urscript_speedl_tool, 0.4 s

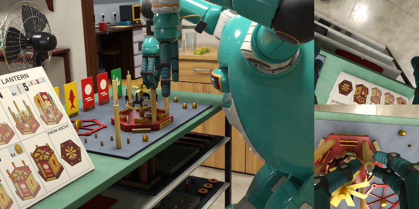R -23 283 1329, -2 100 -6, -39 -7 -92, 15, tips 0 -17 145, 12 18 147, -12 12 146. L 17 191 903, 0 100 -1, -9 -1 -100, 126, tips 0 75 145, 12 -74 147, -12 -74 147. Base. Camera 445, -1 26 97, 100 4 0

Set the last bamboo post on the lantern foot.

speedl(in_tool([-0.005, 0.020, -0.097, 0.00, 0.00, -0.02]), a=5) # right
rq_move(176) # right
set_thumb([0.000, -0.008, 0.000]) # right
set_index([0.000, 0.005, 0.000]) # right
set_middle([0.000, 0.006, 0.000]) # right
speedl(in_tool([0.000, 0.000, 0.000, 0.00, 0.00, 0.00]), a=5) # left
rq_move(0) # left
set_thumb([0.000, 0.000, 0.000]) # left
set_index([0.000, 0.000, 0.000]) # left
set_middle([0.000, 0.000, 0.000]) # left
set_base([0.000, 0.000, 0.000])
